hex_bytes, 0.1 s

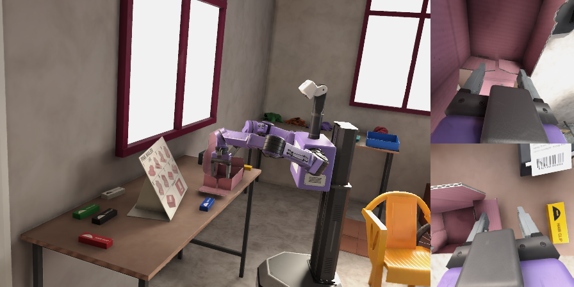R 147 615 2290, -51 86 4, 31 14 94, 65. L 85 651 1996, 4 100 -1, 94 -4 -34, 72. Base. Camera 731, 2 23 97, 100 -9 0

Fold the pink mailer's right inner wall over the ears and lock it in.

7F579480A7FA84080334C8008008008008008003C8800800800
